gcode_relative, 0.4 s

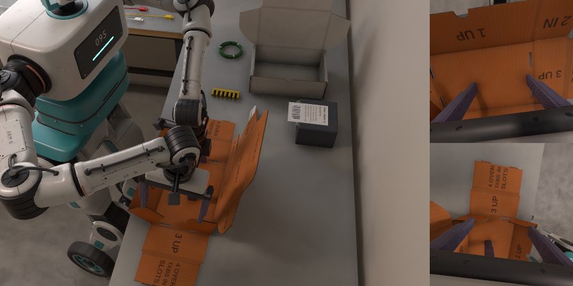R 461 -269 102, -14 -3 -99, -98 -17 14, 128. L 452 -109 15, 5 1 -100, -19 98 0, 116. Base. Camera 761 -732 1040, -24 58 -78, 92 38 0

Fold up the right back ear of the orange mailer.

T1 G91 G1 X-10.8 Y-1.8 Z-11.8 A1.8 B-8.5 C-0.1 S128.0
T2 G91 G1 X0.0 Y0.0 Z0.0 A0.0 B0.0 C0.0 S116.0
